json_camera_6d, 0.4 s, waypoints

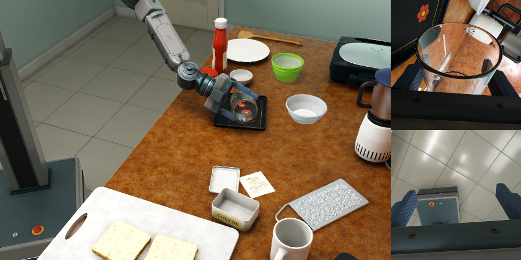R -813 138 757, 1 79 62, -97 15 -18, 110. L 157 -65 1248, 86 49 -15, 41 -83 -37, 78. Camera 793, -1 -79 -62
{"right": {"position": [-0.813, 0.138, 0.757], "rotation": [0.237, 0.600, -0.764, -0.972, 0.151, -0.182], "gripper": 0.110}, "left": {"position": [0.157, -0.065, 1.248], "rotation": [0.305, -0.257, 0.917, 0.414, -0.831, -0.371], "gripper": 0.078}}

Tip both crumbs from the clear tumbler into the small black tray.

{"right": {"position": [-0.814, 0.138, 0.757], "rotation": [0.236, 0.599, -0.765, -0.972, 0.152, -0.181], "gripper": 0.110}, "left": {"position": [0.159, -0.070, 1.252], "rotation": [0.242, -0.123, 0.963, 0.459, -0.859, -0.225], "gripper": 0.068}}
